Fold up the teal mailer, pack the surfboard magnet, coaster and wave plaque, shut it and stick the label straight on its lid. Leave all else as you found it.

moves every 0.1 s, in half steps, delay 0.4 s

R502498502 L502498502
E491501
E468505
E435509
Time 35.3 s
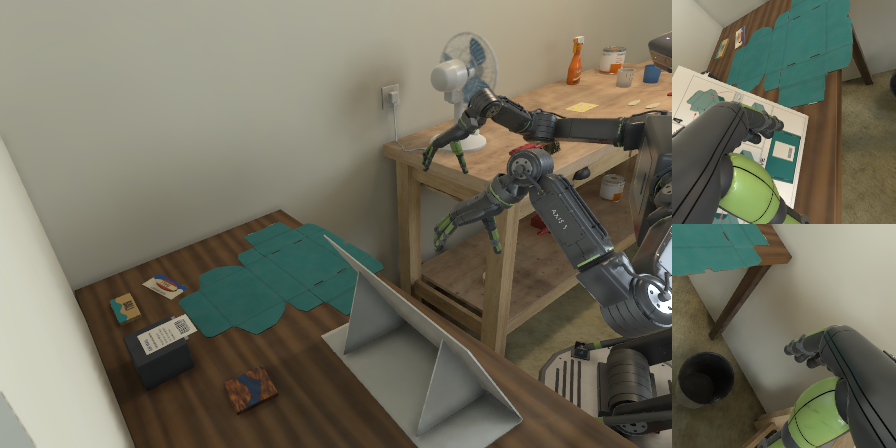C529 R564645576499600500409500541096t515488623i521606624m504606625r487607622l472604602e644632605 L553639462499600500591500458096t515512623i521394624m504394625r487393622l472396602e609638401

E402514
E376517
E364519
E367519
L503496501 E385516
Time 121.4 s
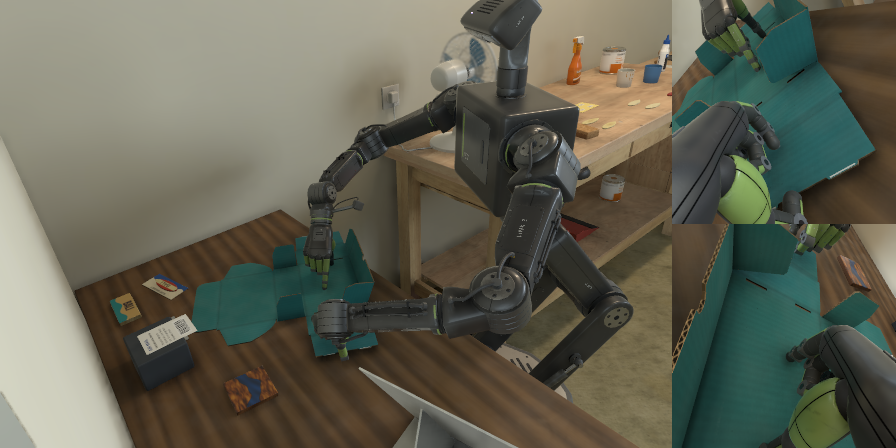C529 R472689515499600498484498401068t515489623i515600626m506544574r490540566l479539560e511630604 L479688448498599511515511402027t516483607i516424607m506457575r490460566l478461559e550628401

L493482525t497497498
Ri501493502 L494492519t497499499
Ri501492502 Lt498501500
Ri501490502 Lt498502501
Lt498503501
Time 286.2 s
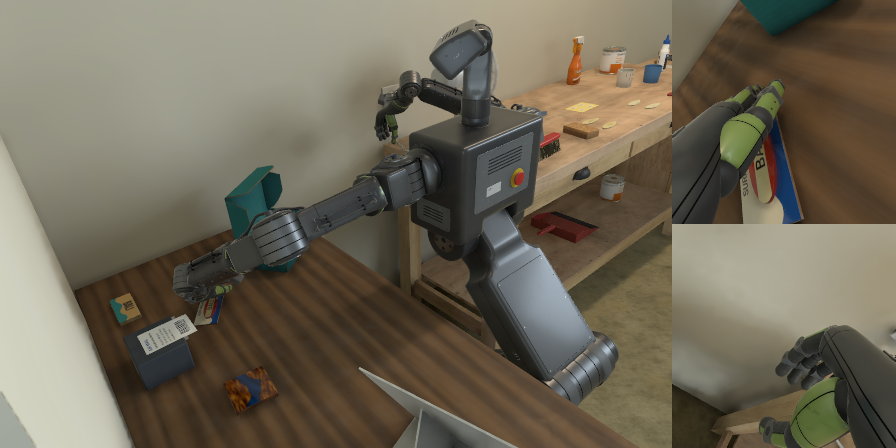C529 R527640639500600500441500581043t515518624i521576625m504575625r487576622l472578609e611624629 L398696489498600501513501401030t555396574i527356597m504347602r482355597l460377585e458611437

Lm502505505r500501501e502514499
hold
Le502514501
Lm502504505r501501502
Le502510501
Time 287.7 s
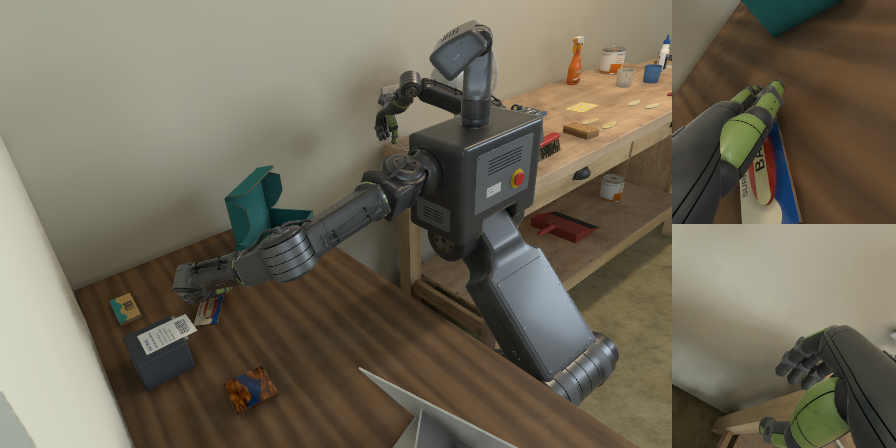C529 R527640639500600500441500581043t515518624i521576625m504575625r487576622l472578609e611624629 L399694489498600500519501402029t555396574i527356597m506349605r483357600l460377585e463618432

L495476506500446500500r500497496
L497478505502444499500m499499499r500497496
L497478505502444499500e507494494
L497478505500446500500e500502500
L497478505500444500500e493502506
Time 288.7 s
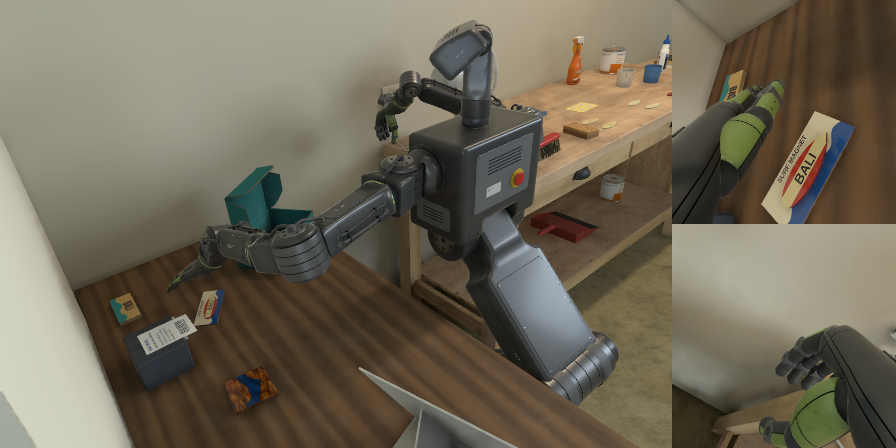C529 R527640639500600500441500581043t515518624i521576625m504575625r487576622l472578609e611624629 L396680492500600499591500458030t555396574i527356597m504346602r483357600l460377585e468613427

L501492502500480500500
L502494499500492500500
L502496499
hold
hold
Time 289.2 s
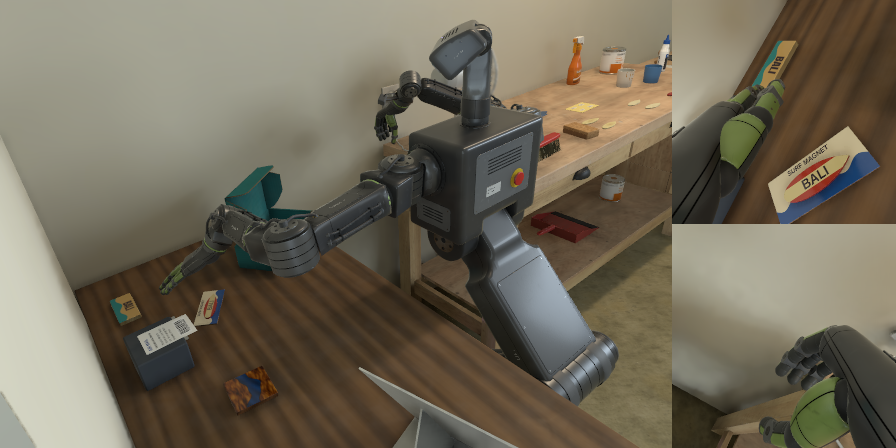C529 R527640639500600500441500581043t515518624i521576625m504575625r487576622l472578609e611624629 L394675493500600500600500501030t555396574i527356597m504346602r483357600l460377585e463613431

hold
hold
L504500501
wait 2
Lr500498498
Lt505503502i499502503m500502502
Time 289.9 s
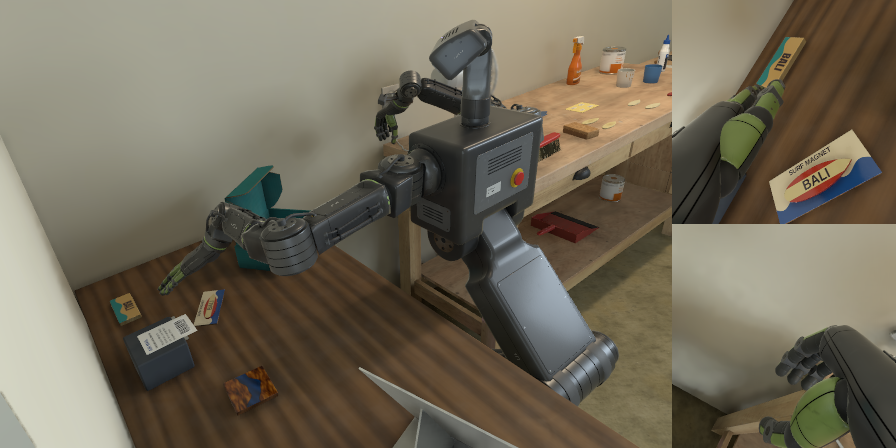C529 R527640639500600500441500581043t515518624i521576625m504575625r487576622l472578609e611624629 L394674494500600500600500505030t555396574i527356597m504346602r483357600l460377585e463613432

Lt520522514i495511512m499523517r500512510l500502503
Lt521551532i492521518m500576520r502555522l502521515
Lt496578544i491528520m501602485r506593498l512563514
Lt452590538i494528516m503580455r507586458l518579482
Lt446567520m502534454r504547450l514558462
Lt457538503i499509504m501506478r502511469l510521462
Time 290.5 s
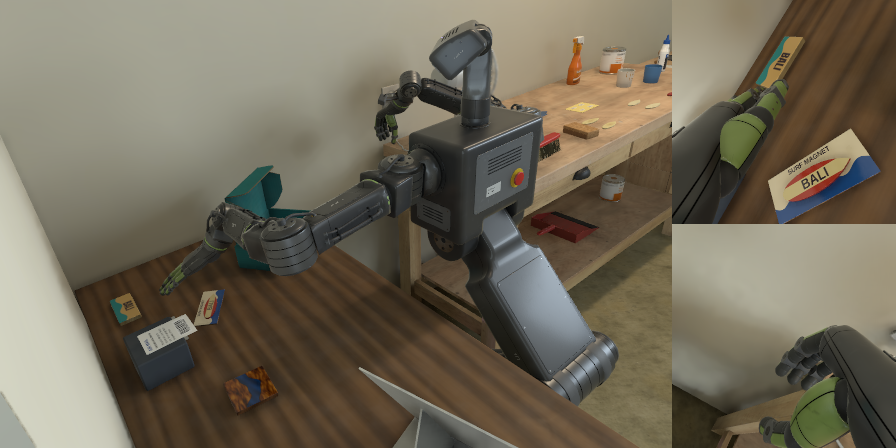C529 R527640639500600500441500581043t515518624i521576625m504575625r487576622l472578609e611624629 L395675494500600500600500505030t568407582i523363604m504361614r483364607l460378587e463613432

Lt481517497r501501491l505501483
Lt491507498r500500495l501500494
Lm500500499r500500496l501500498
hold
Ll500500499
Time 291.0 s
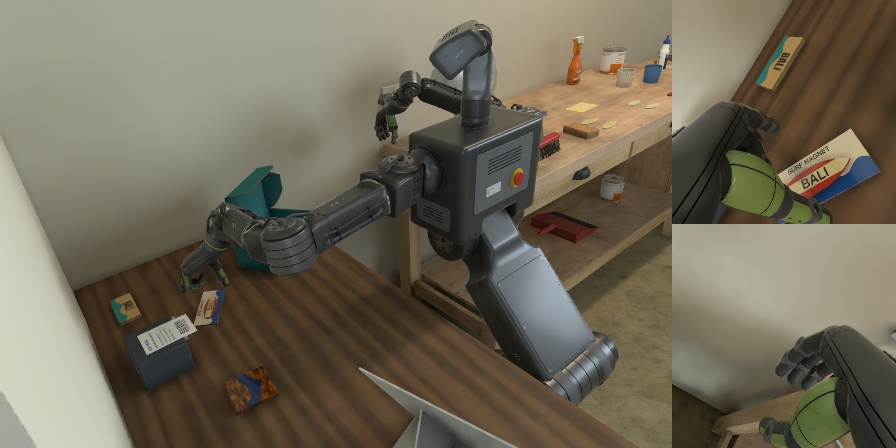C529 R527640639500600500441500581043t515518624i521576625m504575625r487576622l472578609e611624629 L395675494500600500600500505067t521507625i516394624m506456575r490460571l478461563e463613432

L502498499t499495501i499510502
L501506498t499489501i499517499
L501514498t500486501i500516497
L500516500t500488498i500512490
L500516500t500490492i501512484
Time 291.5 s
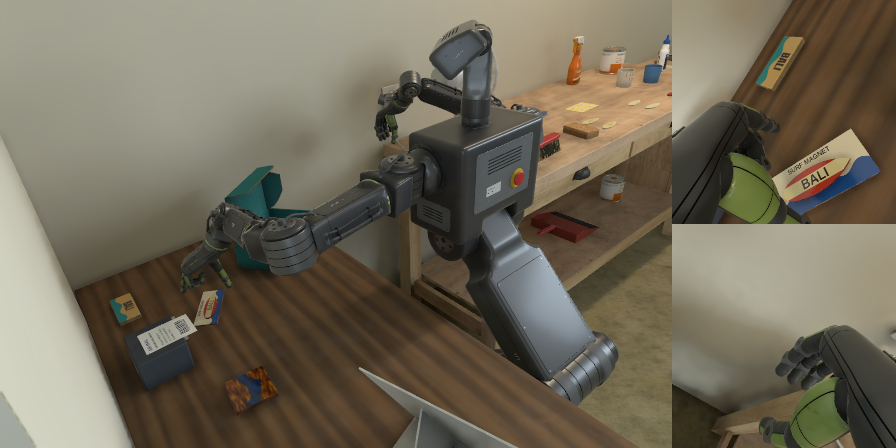C529 R527640639500600500441500581043t515518624i521575625m504575625r487576622l472578609e611624629 L395675494500600500600500505071t516512623i516394624m506456574r490460566l479461560e463613432

L499516498t500488484i501510487
L501518498t501490485i501503493
L501516498t500495494i500499500
L501516498500502500500t500494499i501507498m500500499r500499498l500500499
L502516499t500498497i500502499m500501500r500499500l501500500
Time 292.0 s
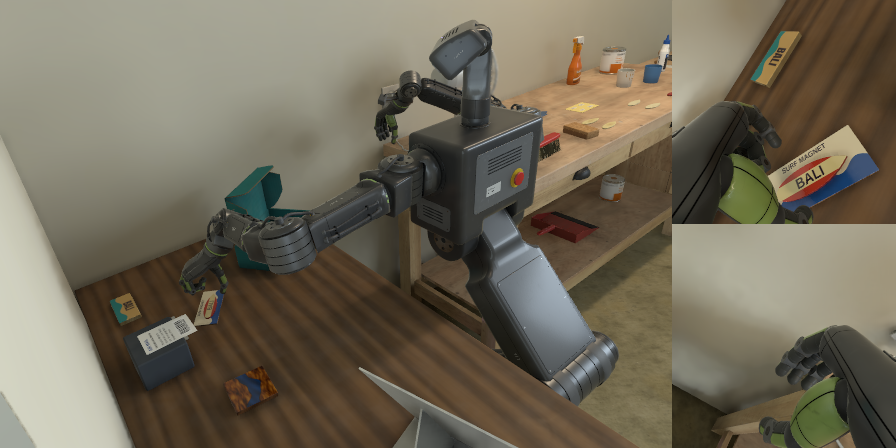C529 R527640639500600500441500581043t515518624i521576625m504575625r487576622l472578609e611624629 L394680493500600500600500505035t515490617i516423609m506456574r490460566l479461560e462612433

L500516500t501493497i501506497m500500499r500500499l500500499
L500516500t500500497i499497500m500500501r500500501l500500501
L502518499
L504518499
L504516499t500501500i500499501
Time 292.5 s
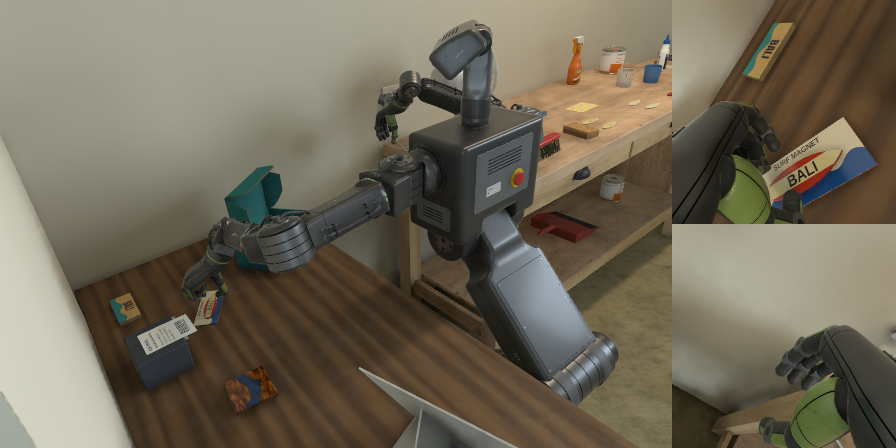C529 R527640639500600500441500581043t515518624i521576625m504575625r487576622l472578609e611624629 L394685493500600500600500504024t516481607i517426607m506457574r490460566l479461559e461612434

L502512499
L502508499
hold
hold
hold
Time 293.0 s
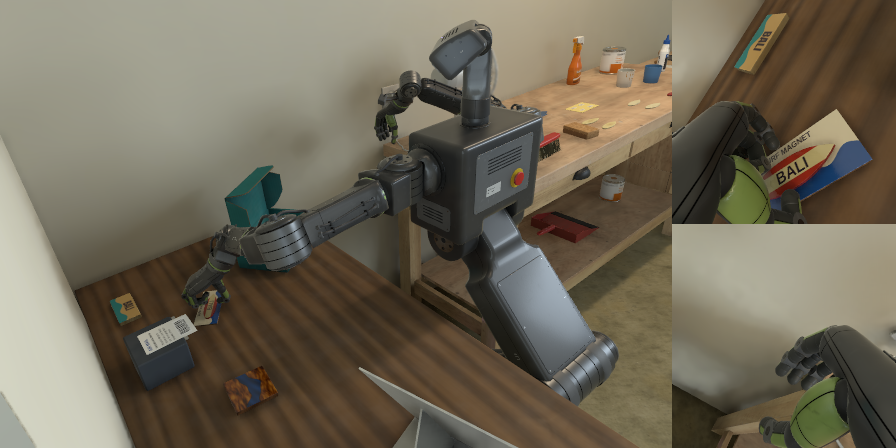C529 R527640639500600500441500581043t515518624i521575625m504575625r487576622l472578609e611624629 L394690493500600500600500504027t516482606i516424607m506456575r490460566l479461560e460612435

hold
hold
L502496499
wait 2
L502498499
L502502499
L502506499
L502508499
L502508499
L502496499
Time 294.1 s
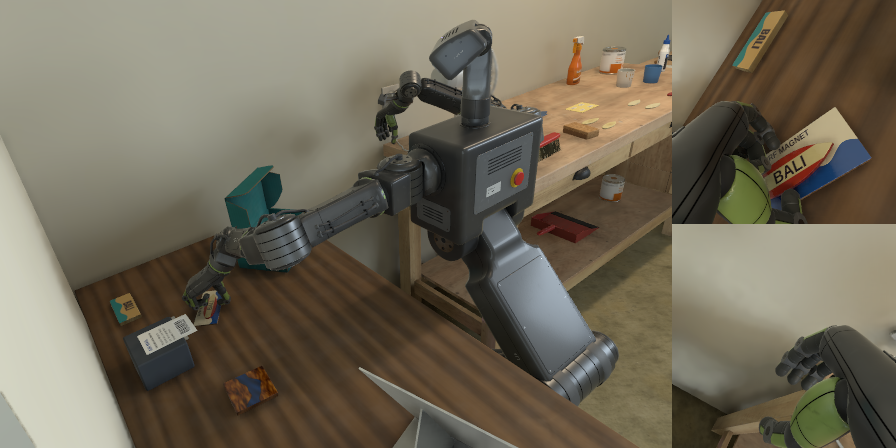C529 R527640639500600500441500581043t515518624i521576625m504575625r487576622l472578609e611624629 L394691493500600500600500504027t516482606i516424608m506456575r490460566l479461560e459612436

hold
hold
hold
hold
hold
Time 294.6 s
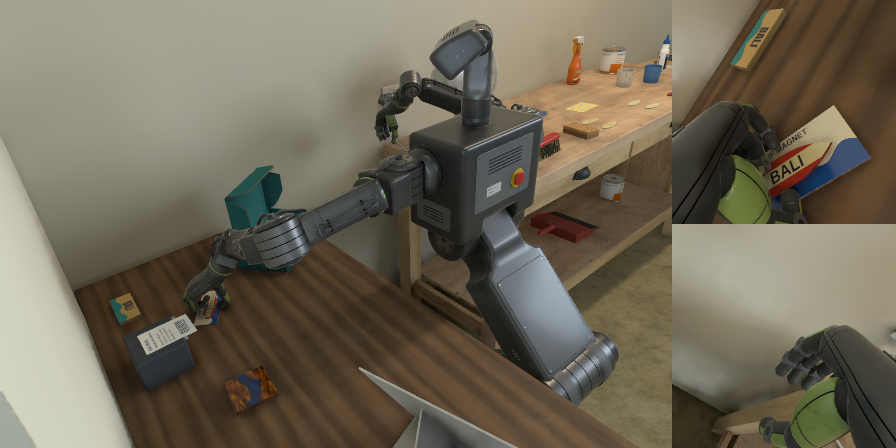C529 R527640639500600500441500581043t515518624i521575625m504575625r487576622l472578609e611624629 L393692493500600500600500504026t516482606i516424608m506456575r490460566l479461560e459612436

hold
L504496499
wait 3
Lt501495500i501505500
hold
Li500505500
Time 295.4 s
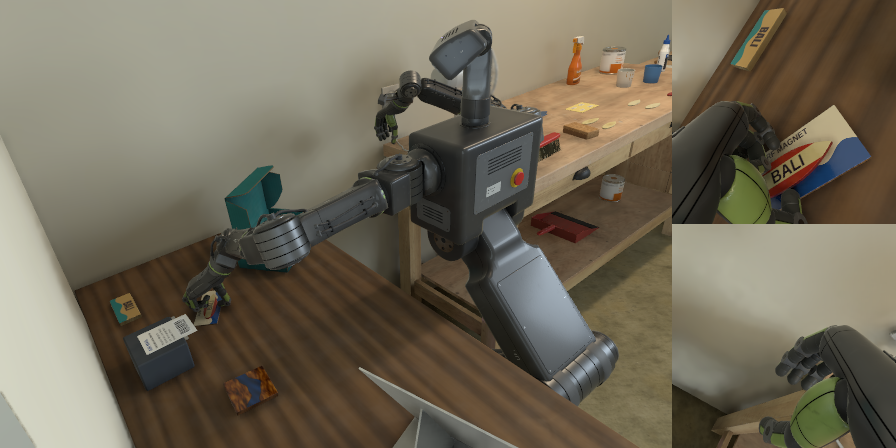C529 R527640639500600500441500581043t515518624i521575625m504575625r487576622l472578609e611624629 L394692493500600500600500504027t516482606i516424608m506456575r490460566l479461560e459612436

Li500505500
Li500505500
Lt500502500i501505500
Lt499504500i501505500
Li500505500
Li500505500
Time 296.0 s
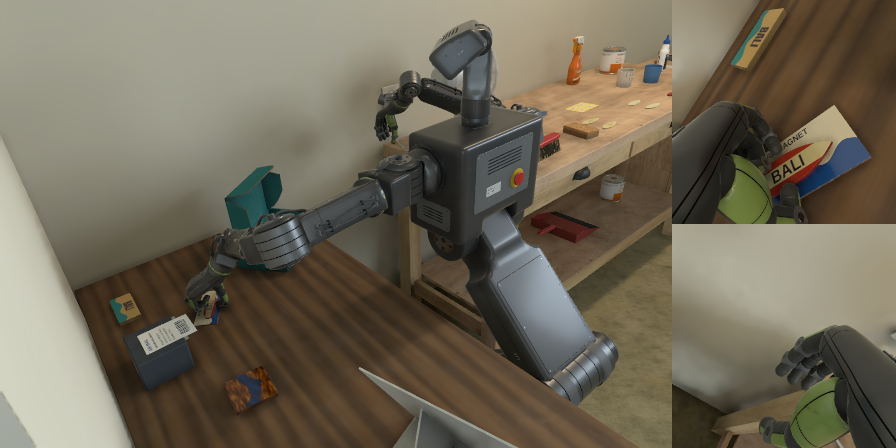C529 R527640639500600500441500581043t515518624i521575625m504575625r487576622l472578609e611624629 L394692493500600500600500504018t517477606i517431608m506456575r490460566l479461560e459612436

Li501505500
Li500503500
Lt500497499i500502498m500500499r500500499l500500499
Lt500494499i500503498m500500497r500500497l501500498
Lt501493498i501505497l501500497
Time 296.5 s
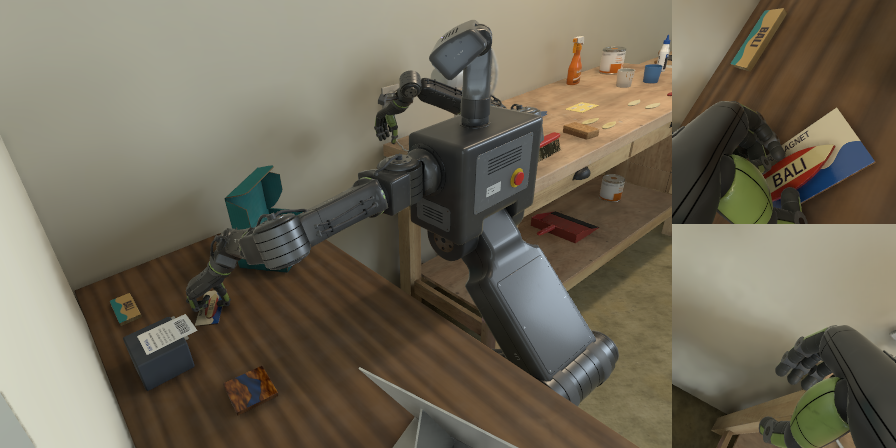C529 R527640639500600500441500581043t515518624i521576625m504575625r487576622l472578609e611624629 L394692493500600500600500504018t516481606i518438608m506457575r490460566l479461560e459612436

Li501507497m500500497r500500497
Li502509496m500500497r500500497l501500497
Lt500495498m500500497r500500497
Li502511495m500500497r500500497l500500498
Lt500494497m500500497r500500497l500500498
hold
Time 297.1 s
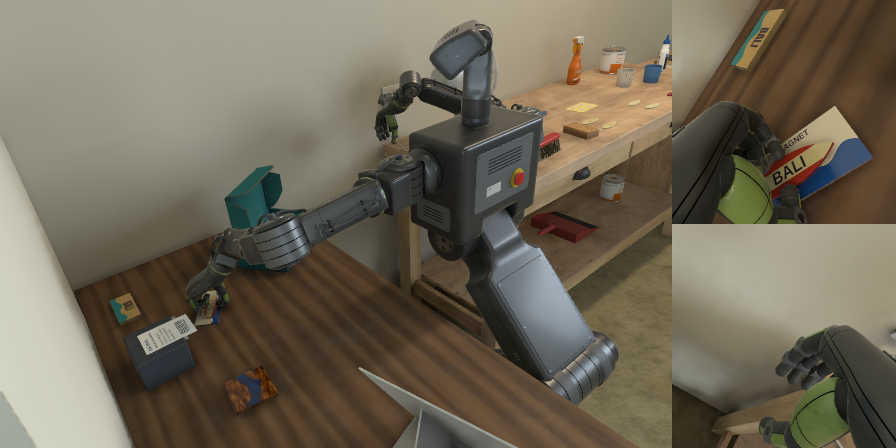C529 R527640639500600500441500581043t515518624i521576625m504575625r487576622l472578609e611624629 L394692493500600500600500504016t517478607i517436609m506456571r490460563l479461557e459612436

Lm500500497r500499498l500499498
hold
Lm500500497r499499498
Lm500499498r499499498l500499499
hold
hold
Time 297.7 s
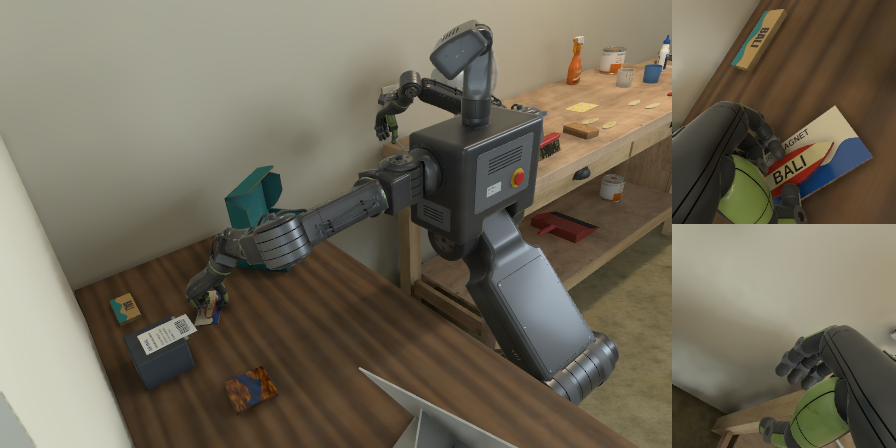C529 R527640639500600500441500581043t515518624i521576625m504575625r487576622l472578609e611624629 L394692493501600500600500504016t517477608i518436609m506456566r491460558l479461553e459612436

L501460502m500499499r500498499l500499499
L501418502
L502398501
L504398501
L502400501
L501404502
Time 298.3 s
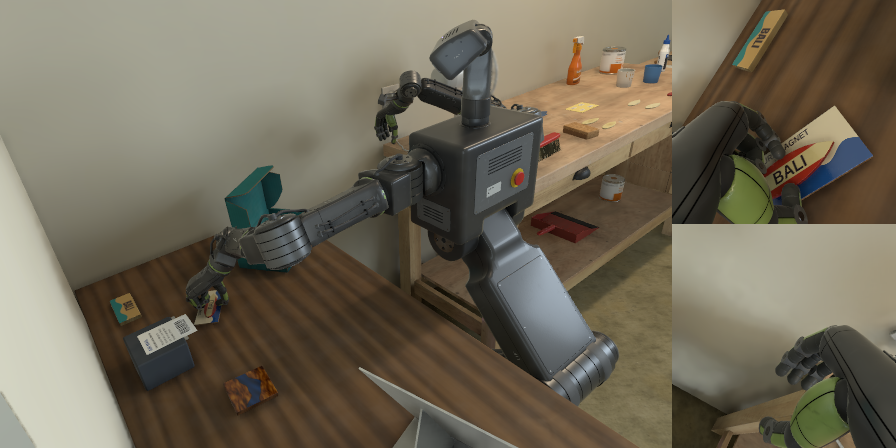C529 R527640639500600500441500581043t515518624i521576625m504575625r487576622l472578609e611624629 L393689493501600500600499504016t518477608i518436609m506455563r490458556l478459551e460612435

L502424499t498495496
L502448499
L502472499
hold
hold
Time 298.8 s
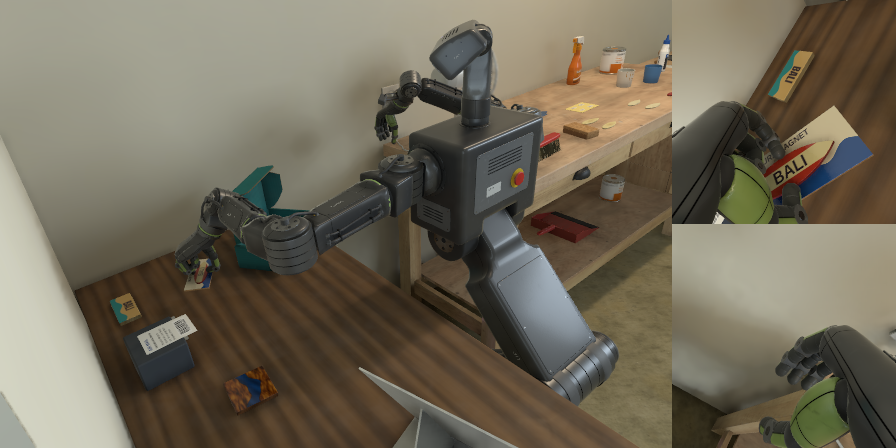C529 R527640639500600500441500581043t515518624i521576625m504575625r487576622l472578609e611624629 L393660493500600500600500504017t518477608i518436609m506455562r490457556l478458551e464612431

hold
hold
hold
L502498501
hold
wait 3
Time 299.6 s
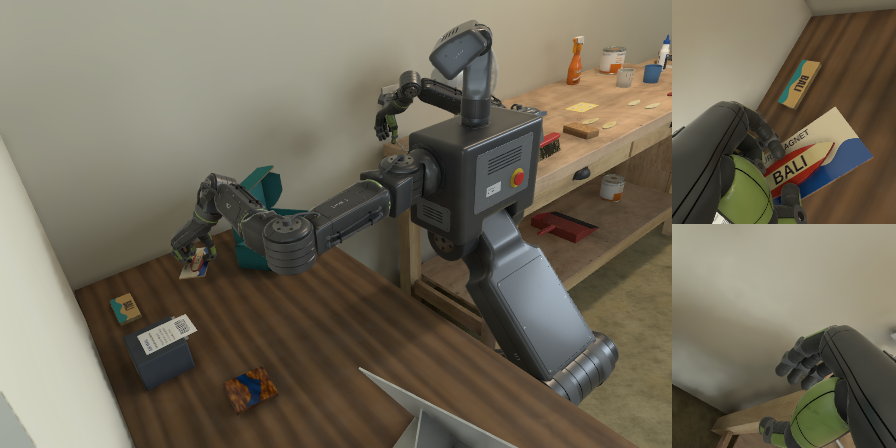C529 R527640639500600500441500581043t515518624i521576625m504575625r487576622l472578609e611624629 L394656493500600500600500504017t517477608i518436609m506455562r490457556l478458551e463612431

L501498504 B500500501
L500498508 B500500503
L502496512500502500500 B500499505
L501496516500504500500 B500499507
L500496521501504502500 B500499508
L498496523501504502500 B499499510
L497498526500504500500 B499499511
L498498530500506500500 B500499513
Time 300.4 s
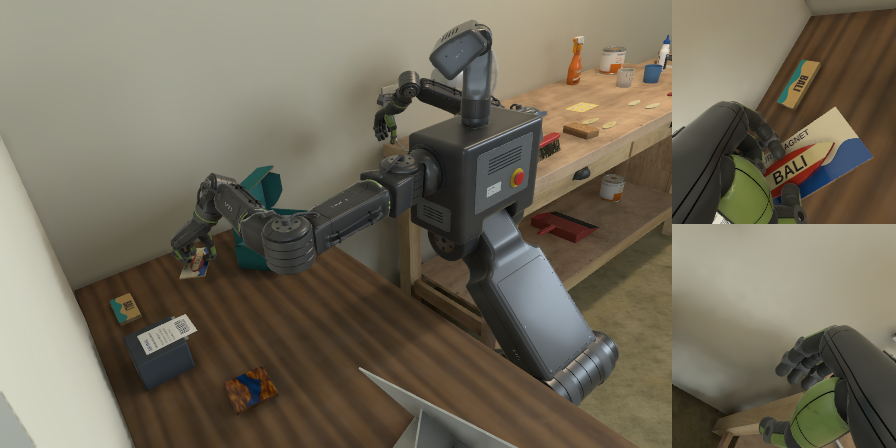C529 R525640638500600500440500580043t515518624i521576625m504575625r487576622l472578609e610624629 L394656494501600500600500504017t517477608i518436609m506455562r490457556l478458551e463611432

L496496534500506500500 B500499514
L495496538500506500500 B500498516
L497498540500506500500 B499498516
L497498542500506500500 B499498518
L497496546502508502500 B499498519
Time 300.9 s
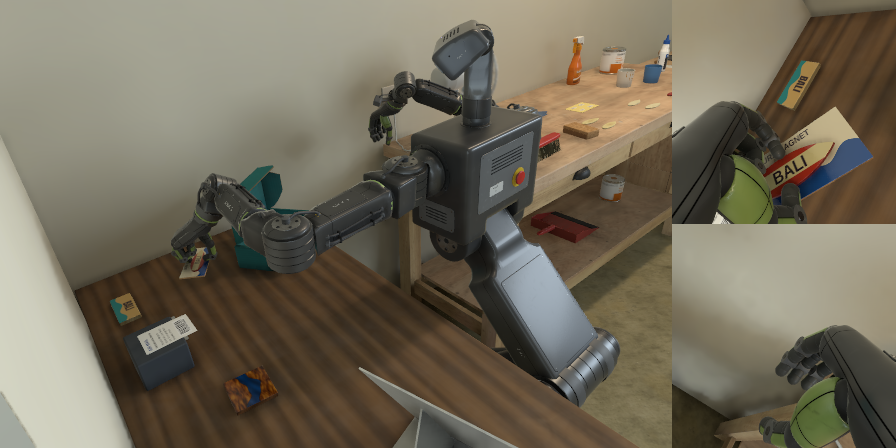C529 R521640637500600500437500578043t515518624i521576625m504575625r487576622l472578609e606624631 L393656493500600500600500504017t517477608i518436609m506455562r490457556l478458551e463611431

L495496548502508502500t497495496 B500498520
L493498552500508500500 B500498520
L493498554500510500500 B499498522
L494496553500510500500 B499498523
L495494555500510502500e477494537 B499498523
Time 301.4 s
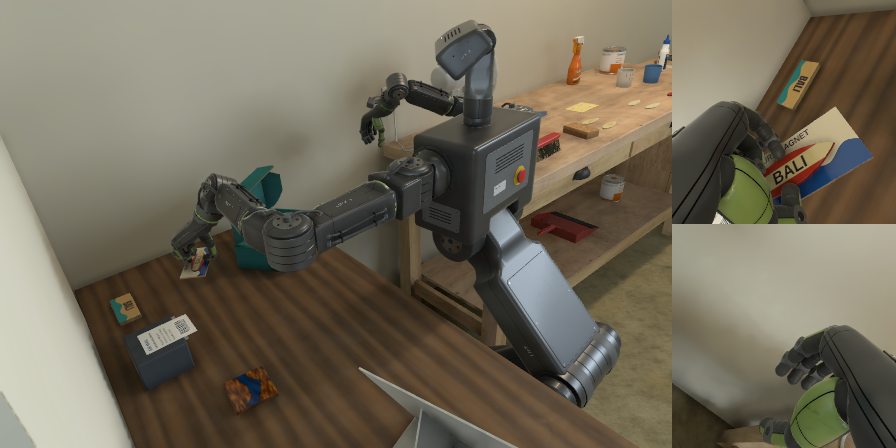C529 R514640633500600500432500573043t515518624i521575625m504575625r487576622l472578609e599624633 L394656493500600500600500504017t517477608i518436609m506455562r490457556l478458551e464610431

L494496557500508502500e476492539 B499498523
L494498559500508500500e476492540 B499497524
L495498559500510500500e475490542 B500497525
L494496560500510502500e476492539 B500497524
L492496560500510502500 B499498524
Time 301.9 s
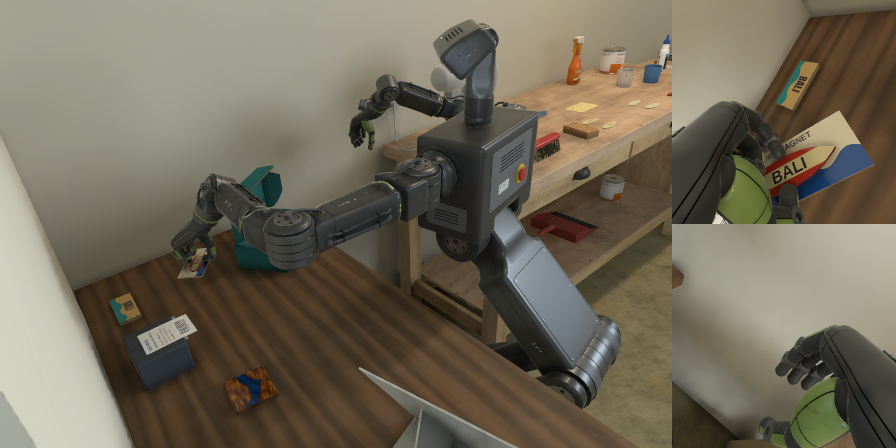C529 R505640628500600500426500567043t515518624i521575625m504575625r487576622l472578609e590624635 L393656494500600500600500503016t515477608i518435610m506455562r490457556l478458551e464609432

L493498558500510500500 B499498524
L494496556502510500500 B499498525
L495496558502510500500 B499497524
L494498560500510500500 B499497524
L495496558500510500500 B500498523
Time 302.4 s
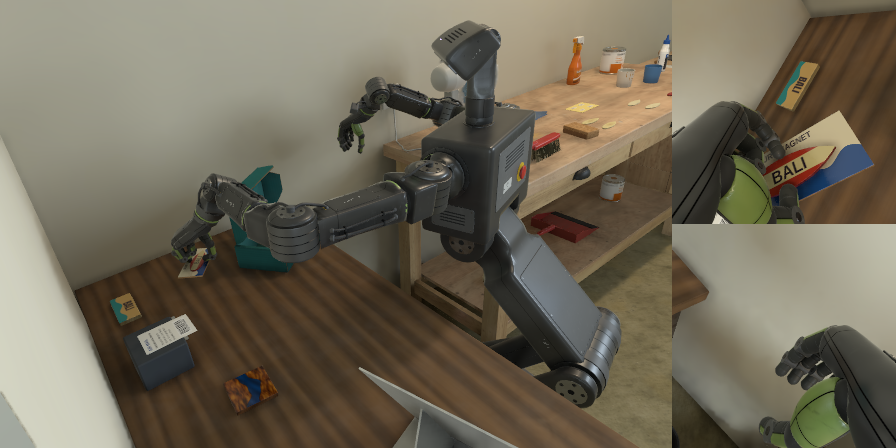C529 R495640623500600500420500560043t515518624i521576625m504575625r487576622l472578609e580624637 L393656494500600499600500504016t515477608i518435610m506455562r490457556l478458551e466607434

L494496554500508502500 B500498522
L493498552500508502500 B499498522
L495498552500508500500t500495496 B499498521
L496496550500508500500 B499498520
L495496548500508500500 B499498519
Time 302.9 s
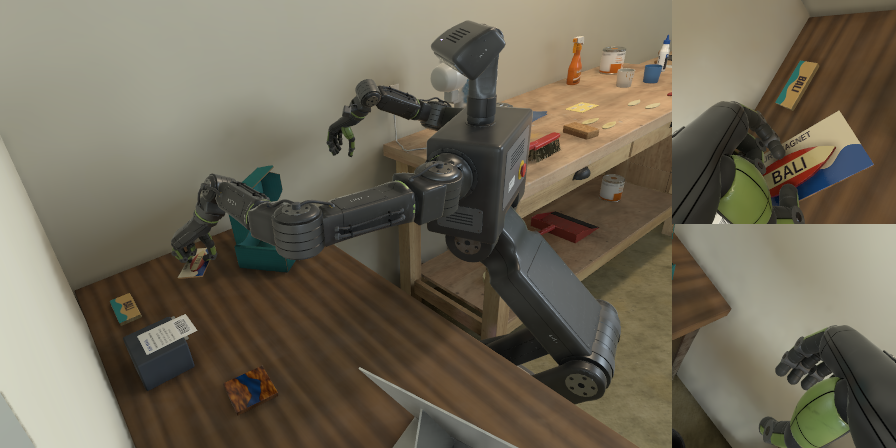C529 R487640616500600500415500553043t515518624i521576625m504575625r487576622l472578609e569624638 L393656494500600500600500503016t515477608i518435610m506455562r490457556l478458551e468607435

L495496544500508500500 B500498518
L497496540502506502500 B500498517
L497498538502506502500 B500498516
L497498534500506500500 B499498514
L498496530500506500500e488492528 B499499513
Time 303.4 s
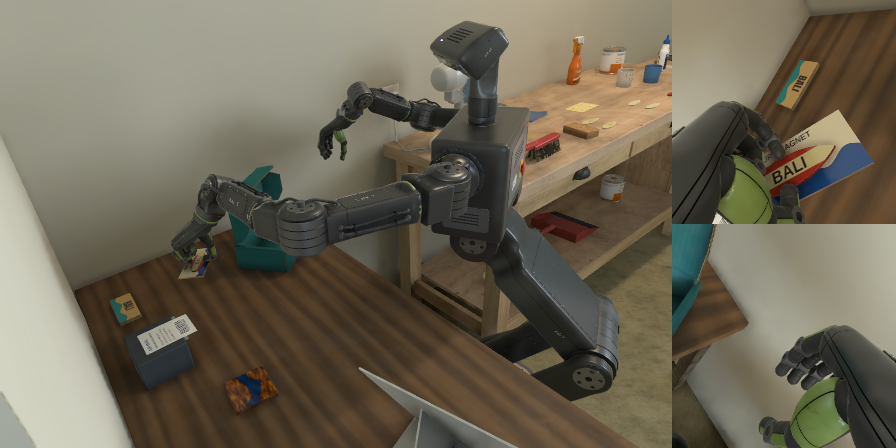C529 R480640609500600500411500546043t515518624i521576625m504575625r487576622l472578609e561624638 L393656494500600500600500504016t516477608i518435610m506455562r490457556l478458551e470607437

L498496528 B500499512
L497496522500504500500 B500499510
L499498520500504500500 B500499508
L500498516 B500499507
L501496513500502500500 B500500505
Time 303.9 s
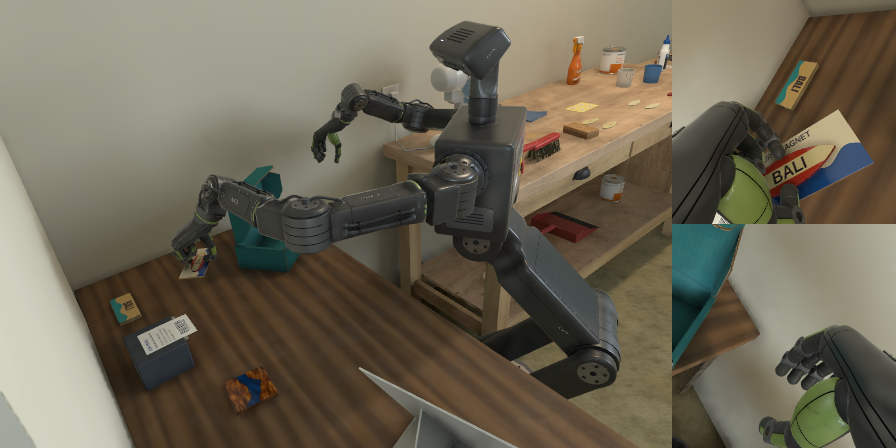C529 R476640604500600500409500541043t515518624i521575625m504575625r487576622l472578609e554624637 L394656494500600500600500504016t516477608i518435610m506455562r490457556l478458551e472606439

L502496509 B499500503
L501496504
hold
hold
hold
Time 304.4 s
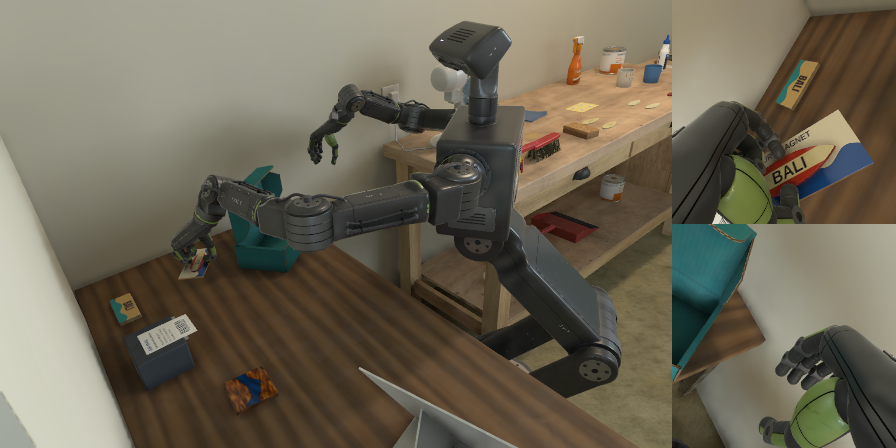C529 R473640602500600500408500539043t515518624i521576625m504575625r487576622l472578609e551624637 L393656494500600500600500504016t516477608i518435610m506455562r490457556l478458551e473606440

hold
hold
L539502531500506500500
L577506560500512500500
L597506563500518500500
L605502550500520500500
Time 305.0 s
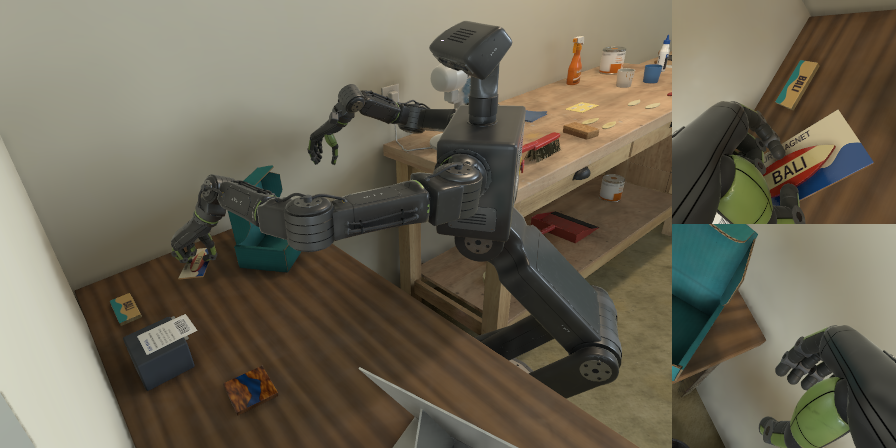C529 R473640602500600500408500539043t515518624i521576625m504575625r487576622l472578609e551624637 L393656494500600500600500504016t516477608i518435610m506455562r490457556l478458551e473606440

L610500537500522500500e514492471
L611498533500522500500
L602496545501520498500
L590496565501516498500
L577498584501512498500
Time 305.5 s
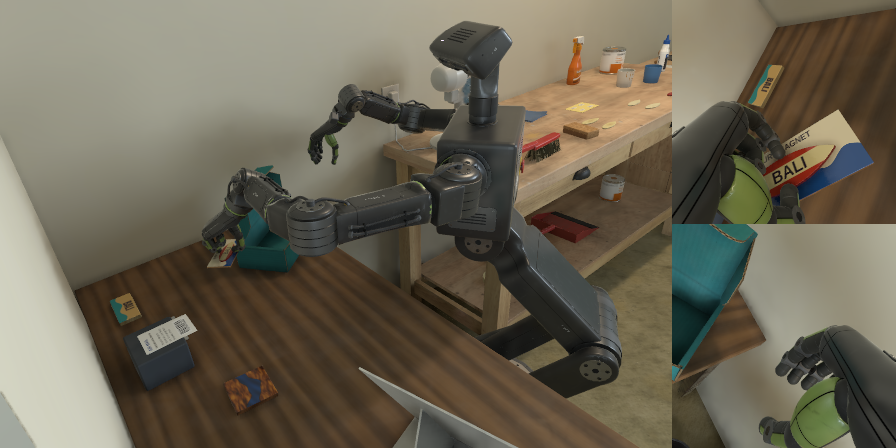C529 R473640602500600500408500539043t515518624i521576625m504575625r487576622l472578609e551624637 L415657507500600500599500490016t516477608i518435610m506455562r490457556l478458551e476606434

L566498594501510498500e472492575
L563498599499508498500e472490584
L559498598500506500500e476496591
L550500600500506500500e482496601
L536502598
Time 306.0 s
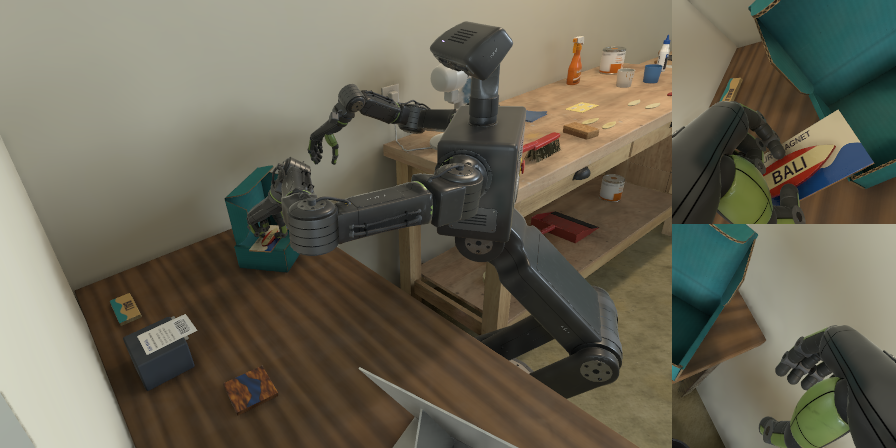C529 R473640602500600500408500539043t515518624i521576625m504575625r487576622l472578609e550624637 L439657523500600500597500475016t516477608i518435610m506455562r490457556l478458551e473605442

L512502580500502500500
L492506554502502501500
L490504524
hold
hold
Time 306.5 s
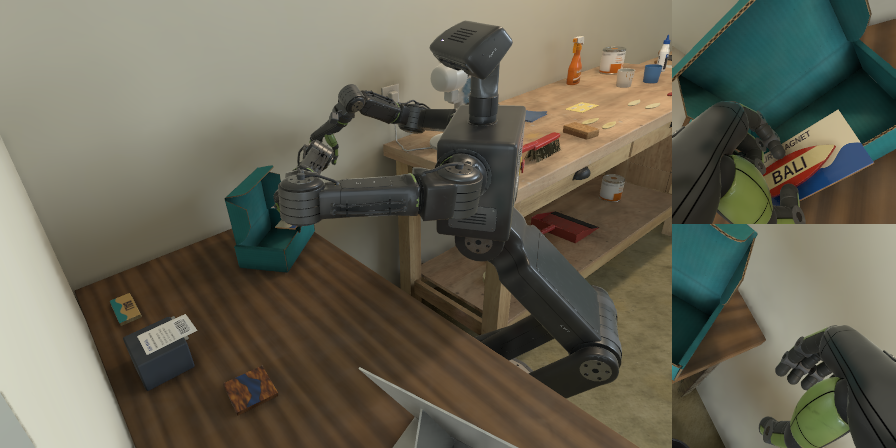C529 R474640602500600500408500539043t515518624i521576625m504575625r487576622l472578609e551624637 L452658550500600499595500470016t516477608i518435610m506455562r490457556l478458551e468604467

hold
L501498498
hold
L499498498
L499498496
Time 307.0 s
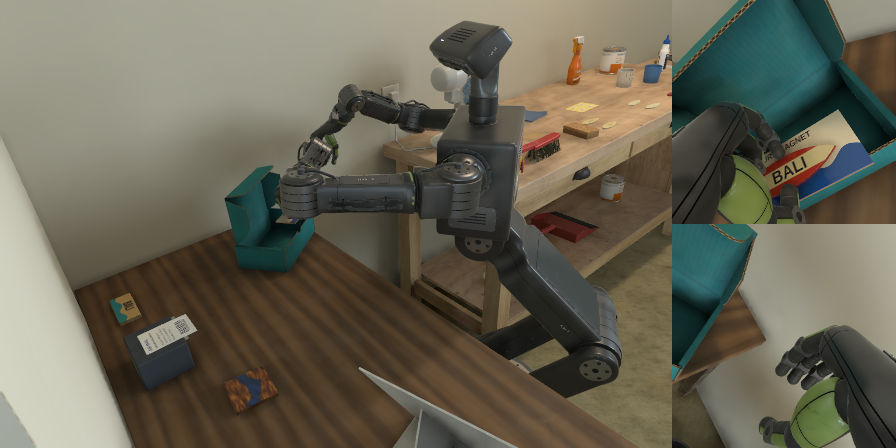C529 R473640602500600500408500539043t515518624i521575625m504575625r487576622l472578609e551624637 L450659555500600500595500469016t516477608i518435610m506455562r490457556l478458551e468605470

hold
hold
Lt501495496
hold
L487500503
L460502510
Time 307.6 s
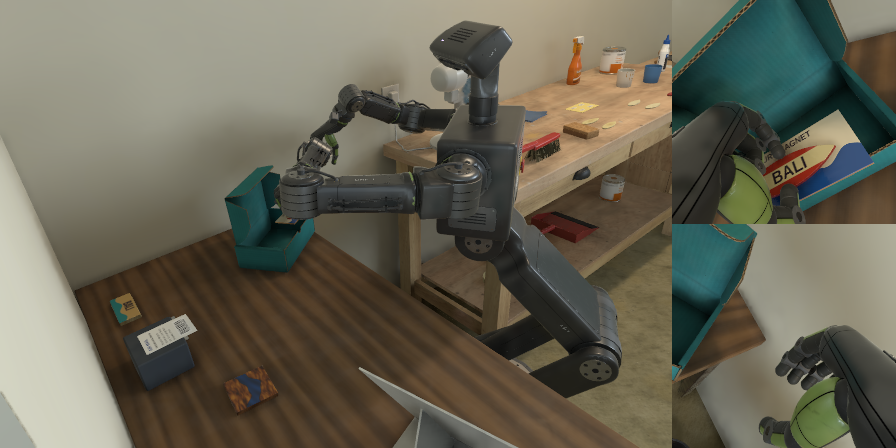C529 R473640602500600500408500539043t515518624i521576625m504575625r487576622l472578609e551624637 L450659555500600500595500469016t516477608i518435610m506455562r490457556l478458551e468605470

L449516513
L456536511
L465550507e500524515
L469556508e501524519
L469556508
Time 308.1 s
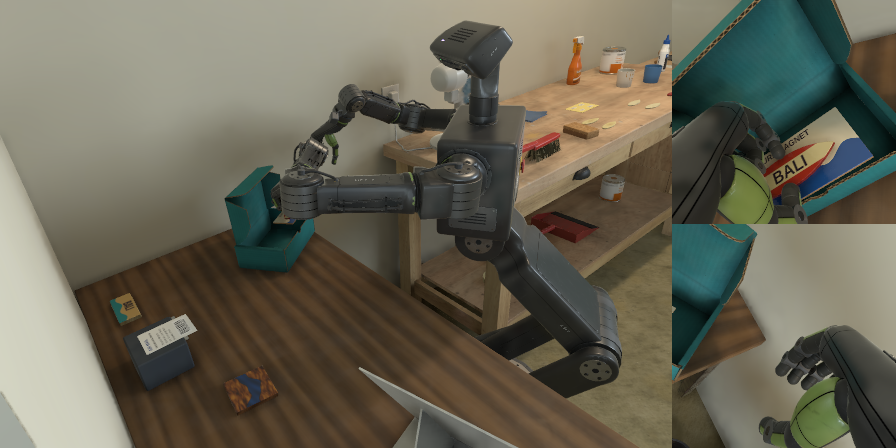C529 R474640602500600500408500539043t515518624i521576625m504575625r487576622l472578609e551624637 L444660557500600500595500469016t517477608i518435610m506455562r490457556l478458551e468607472

L474558506
L484560504
L494566500
L501560498
L502542499t498495496
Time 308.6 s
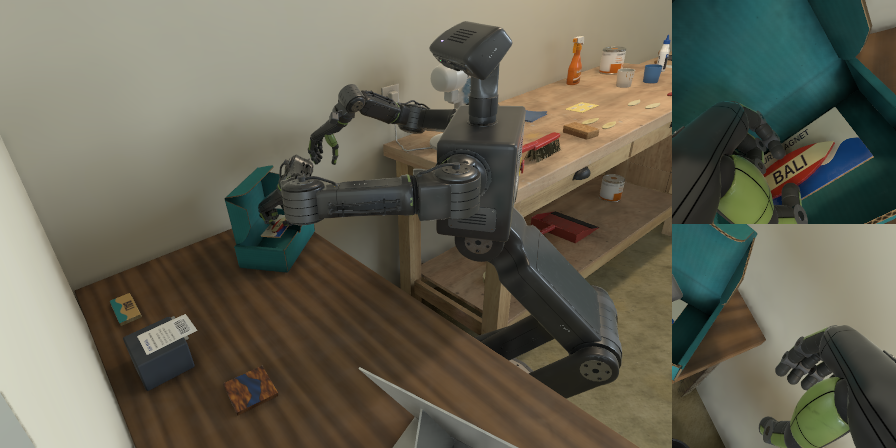C529 R474640602500600500408500539043t515518624i521576625m504575625r487576622l472578609e551624637 L435673559500600500595500469016t518477608i518435610m506455562r490457556l478458551e468613475

L502526499
L501516498
L501508498
hold
hold
